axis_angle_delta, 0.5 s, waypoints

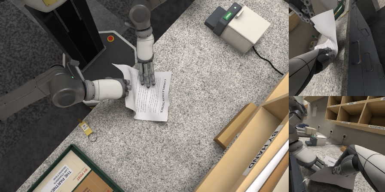R 412 -99 131, 4 47 -88, 81 51 30, 0, tips 17 43 136, 20 55 136, 7 48 68, -11 47 60. L 385 59 -13, 23 15 -96, -60 80 -2, 39, tips 31 -105 101, 28 -155 104, 4 -166 110, -19 -156 106. Camera 623 -233 953, -15 17 -97, 75 66 -1

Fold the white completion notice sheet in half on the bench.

right position: -0.7 -2.0 -1.9; rotation: 0.55 -0.84 0.01 12.1; gripper: 0.0; thumb: 0.2 1.8 -0.6; index: 0.0 -1.4 -0.5; middle: 0.0 0.0 0.0; ring: 0.0 0.0 0.0
left position: 1.9 -0.2 -0.2; rotation: 0.65 0.13 -0.75 1.1; gripper: 4.3; thumb: -0.1 0.4 0.4; index: 0.0 0.0 0.0; middle: 0.1 0.1 0.1; ring: 0.0 0.0 0.0
